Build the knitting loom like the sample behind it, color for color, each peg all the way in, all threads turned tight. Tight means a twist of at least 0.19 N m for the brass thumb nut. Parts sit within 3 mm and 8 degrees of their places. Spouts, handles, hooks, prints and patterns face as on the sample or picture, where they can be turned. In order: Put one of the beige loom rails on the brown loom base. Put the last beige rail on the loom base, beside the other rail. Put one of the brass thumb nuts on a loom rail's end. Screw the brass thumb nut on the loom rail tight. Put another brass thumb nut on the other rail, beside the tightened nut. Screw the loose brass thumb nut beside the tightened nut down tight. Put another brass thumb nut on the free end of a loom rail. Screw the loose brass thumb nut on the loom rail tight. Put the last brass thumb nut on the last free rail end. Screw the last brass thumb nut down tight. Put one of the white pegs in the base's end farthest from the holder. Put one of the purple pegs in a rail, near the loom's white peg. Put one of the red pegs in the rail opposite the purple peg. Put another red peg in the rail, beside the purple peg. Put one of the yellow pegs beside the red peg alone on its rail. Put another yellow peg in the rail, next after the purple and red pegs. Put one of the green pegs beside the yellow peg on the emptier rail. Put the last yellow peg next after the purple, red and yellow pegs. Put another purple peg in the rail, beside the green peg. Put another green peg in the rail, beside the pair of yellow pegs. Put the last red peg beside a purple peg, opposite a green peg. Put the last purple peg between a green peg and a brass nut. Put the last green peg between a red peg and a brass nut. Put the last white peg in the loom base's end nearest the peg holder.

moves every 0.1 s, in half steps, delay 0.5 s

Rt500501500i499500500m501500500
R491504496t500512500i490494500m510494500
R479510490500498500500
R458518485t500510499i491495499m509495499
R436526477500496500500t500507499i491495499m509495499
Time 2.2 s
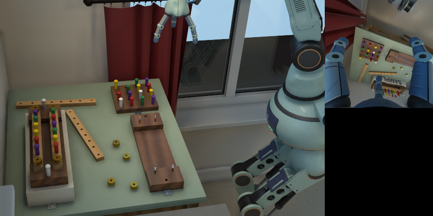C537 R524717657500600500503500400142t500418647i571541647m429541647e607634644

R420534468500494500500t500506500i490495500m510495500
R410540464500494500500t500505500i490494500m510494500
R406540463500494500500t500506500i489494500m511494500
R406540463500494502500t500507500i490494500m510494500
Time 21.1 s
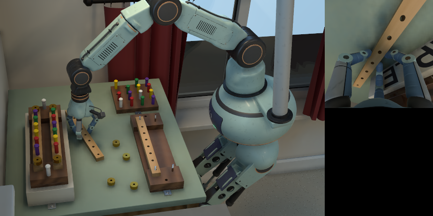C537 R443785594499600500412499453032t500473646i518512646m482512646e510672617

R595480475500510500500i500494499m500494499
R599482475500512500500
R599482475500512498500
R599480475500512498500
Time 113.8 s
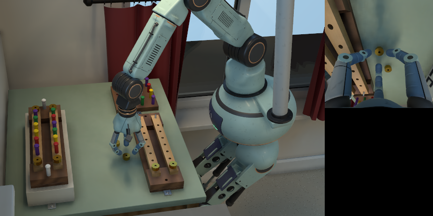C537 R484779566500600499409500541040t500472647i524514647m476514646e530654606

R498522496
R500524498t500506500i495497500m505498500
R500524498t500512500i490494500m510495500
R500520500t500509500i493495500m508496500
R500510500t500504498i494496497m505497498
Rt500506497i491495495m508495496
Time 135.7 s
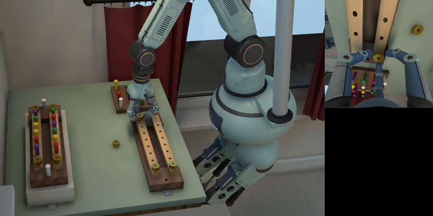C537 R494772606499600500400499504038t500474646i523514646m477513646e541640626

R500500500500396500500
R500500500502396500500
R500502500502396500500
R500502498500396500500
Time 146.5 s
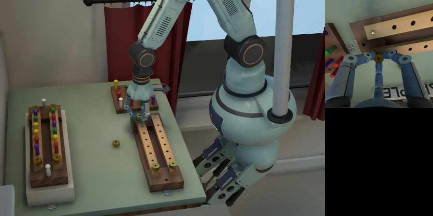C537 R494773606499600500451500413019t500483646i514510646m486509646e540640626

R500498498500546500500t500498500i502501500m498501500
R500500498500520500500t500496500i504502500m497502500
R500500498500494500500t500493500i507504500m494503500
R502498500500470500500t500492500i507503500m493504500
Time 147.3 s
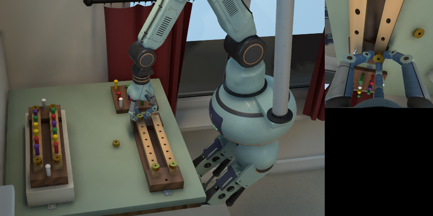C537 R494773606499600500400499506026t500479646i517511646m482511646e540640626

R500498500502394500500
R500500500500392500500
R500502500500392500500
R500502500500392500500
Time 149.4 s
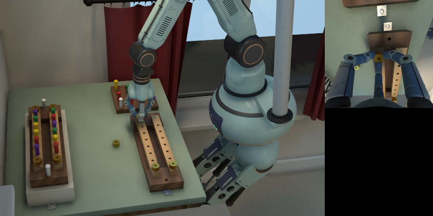C537 R494773606499600500593501462020t500482646i515509645m485508645e540640626

R500502500500610500500t500520489i473488482m524484482
R500502500500612500500t500522487i470486479m527483479
R500500498500612500500i471486480
R500500498500610500500
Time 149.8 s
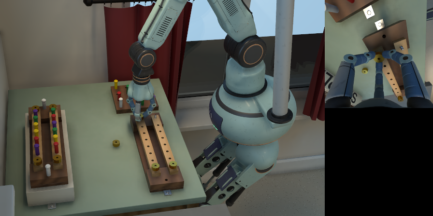C537 R494773606499600500569501427019t500482645i516508645m486509645e540640626

R500500500498610500500
R500500500498610500500
R500500498500612500500
R500500498500610500500i471487480
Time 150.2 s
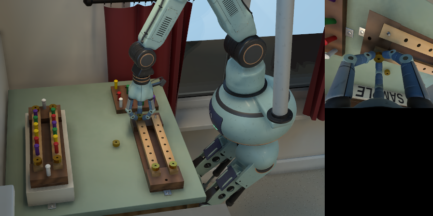C537 R494773606499600500493500400018t500483645i516508645m486509645e540640626

R500500498500598500500
R500500500500578500500
R500500500500562502500
R500500498498558502500t500519490i473489483m524483482
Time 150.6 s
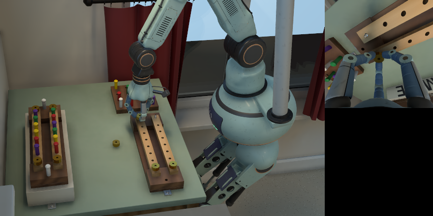C537 R494774606499600500422500438018t500483645i515508645m486509645e540640626

R500500498498556500500t500514493i478493488m519486487
R500500500500556500500t500516492i475492486m522484485
R500500500500556500500t500519490i472490483m525482482
R500500500500556500500t500521488i469489480m527481479
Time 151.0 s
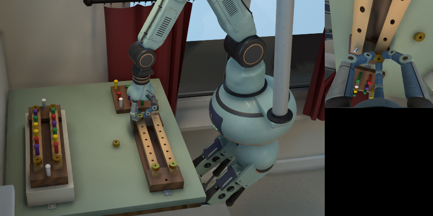C537 R494774606500600501400500503018t500483645i515508645m486509645e540640626

R500500500500556500500i469490480m526479479
R500500498500556500500i468491480m524478479
R500500498500548500500m523476479
R500500498500534500500
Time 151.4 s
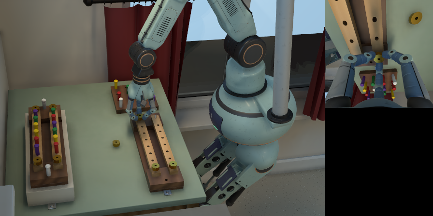C537 R494774606499600500408499540019t500483645i516508645m486509645e540640626

R500500498500524500500m521475480
R500500498500520500500
R498500498500520500500i469490480m520473480
R498500498500520502500
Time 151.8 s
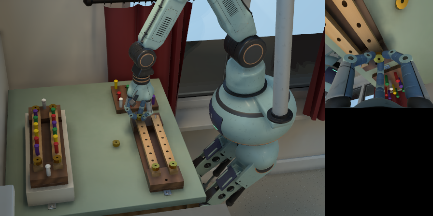C537 R494774606499600500432499573018t500483645i516507645m489512645e540640626

R500500498500520502500
R500500500500498500500i469491480m520472479
hold
hold
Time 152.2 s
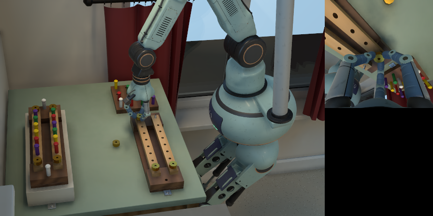C537 R494774606500600500451499587018t500483645i515508645m489512645e540640626

Rt501522488m519471479
hold
Rt501519490i475491484m521477481
R500500498500500500500t500508496i489496495m508489494
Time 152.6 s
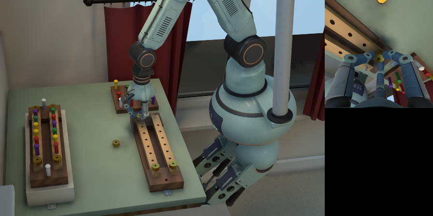C537 R494774606499600500460499591018t500483645i515509645m489512645e540640626

R500500498500498500500t500499500i501500500m499500500
Rt500497500i502501500m498501500
Rt500496500i503502500m496502500
R500500500t500492500i507504500m490502500
R500496500t500493501i508503501m488502501
R500486500m492500501
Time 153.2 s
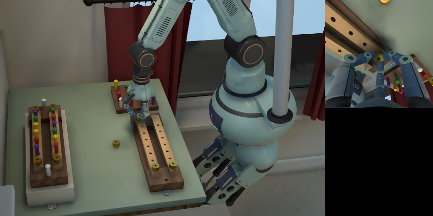C537 R494774606499600500457499590018t500482645i514510645m489512645e540640626

R500476500
R492468490500494500500
R479466477500484500500
R467486463500476500500
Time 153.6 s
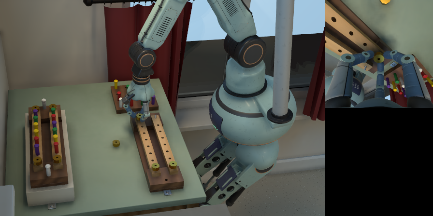C537 R494774606499600500456499590028t500477645i518512645m484514645e540640626

R458510451500470500500
R454524447500466498500
R454528447500464500500
R456528449498466500500
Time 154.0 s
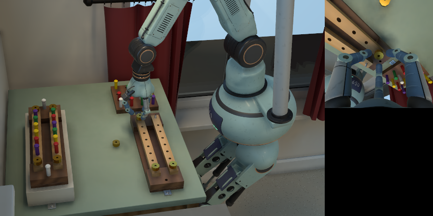C537 R494770606499600500456499590039t500473646i523514646m476515646e543638627

R458528451498470500500
R467526461498476500500
R475524471500480502500
R483518483500488502500
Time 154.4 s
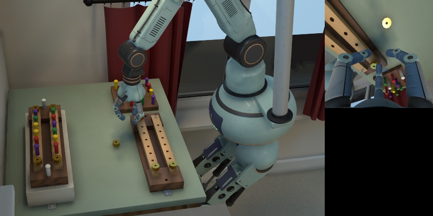C537 R485769595500600501437500578040t500473646i524514646m476514646e537643622

R492516490498494500500
R496512496498496500500
hold
R500502500
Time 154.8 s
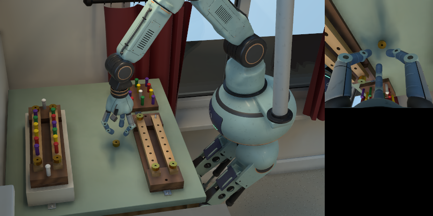C537 R477775585501600500421500562040t500473646i524514646m476514646e529651615

hold
hold
hold
R502510500
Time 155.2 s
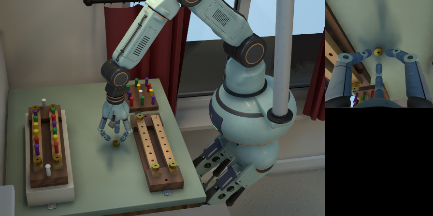C537 R474778583500600500417500556040t500473646i524514646m476514646e526654613

R502520500
R502524498
R502524500t500505500i496497500m504497500
R500520500t500511500i490494500m509494500
R500516500m510494500
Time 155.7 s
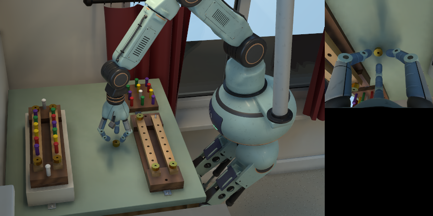C537 R474779583500600500417500556040t500473646i524514646m476514646e526654613

R500510500t500502499i496498499m504498499
Rt500504497i493496496m507496496
R500502500t500508496i489494494m510494494
Rm510494495
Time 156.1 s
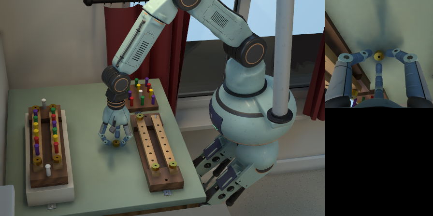C537 R475784583500600500417500556035t500475646i522513646m478513646e524657612

Rm510495495
Rm511494495
hold
Ri490494495
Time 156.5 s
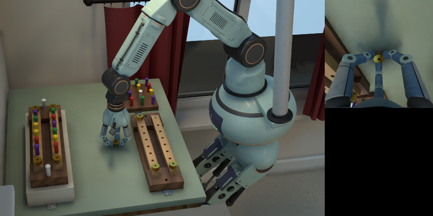C537 R474786583500600500417500556021t500481645i516509646m484509646e523658611

R500498500
R500484500i489495495
R502468502500498500500t500508497
R512450508500492500500
R523438517500486500500
R541444533500476500500
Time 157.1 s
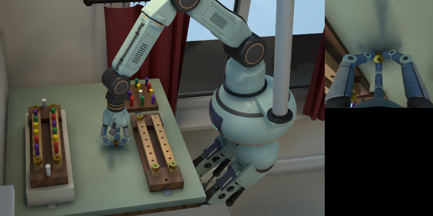C537 R474786583500600500417500556020t500482645i515508645m484509645e523658611

R555460544502468500500
R564470548502464500500
R564474548500464500500
R564476550500462498500
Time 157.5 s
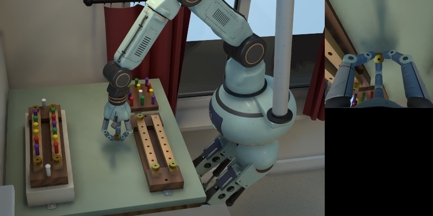C537 R476778584500600500415500552020t500483645i515509645m484509646e527654613

R564476550502462498500
R562478548502464498500
R560482546500466500500
R549496538500472500500
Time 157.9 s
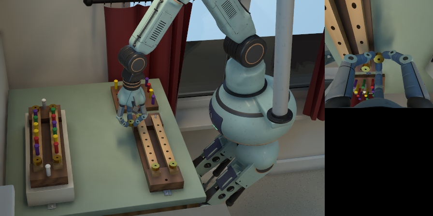C537 R488769593499600500405499531020t500483645i515509645m484509646e537643620

R537512527502480498500
R519520515502488498500
R506520506
R502514502
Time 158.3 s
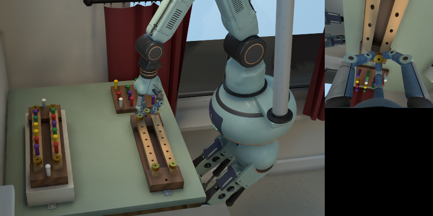C537 R502764604499600500400499503020t500483645i515509645m484509646e549635628

R500508500
hold
hold
hold
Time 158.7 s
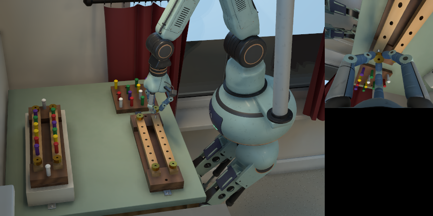C537 R509767609499600500400499490020t500483645i515509645m484509646e553633630

R500500500t500510495i487494493m514493492
R500504500t500515492i481490488m521489487
R500508500t500516492i480490488
R500510500t500515492m521488487
R500510500i480490488
R500510500
